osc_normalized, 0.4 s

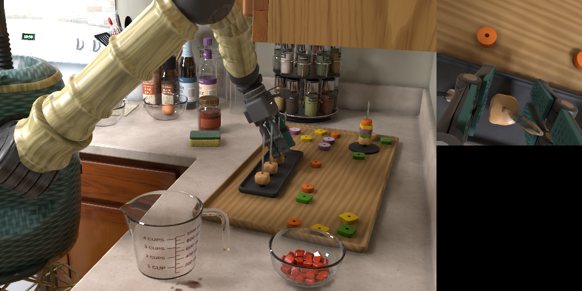R 718 -152 988, 37 -34 -86, -67 -74 1, 43. Base. Camera 76 -1314 1490, 34 87 -36, 93 -37 0

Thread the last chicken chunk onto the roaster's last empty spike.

[0.003, -0.001, 0.487, 0.000, 0.000, 0.000, 0.23, 0.000, 0.000, 0.000]
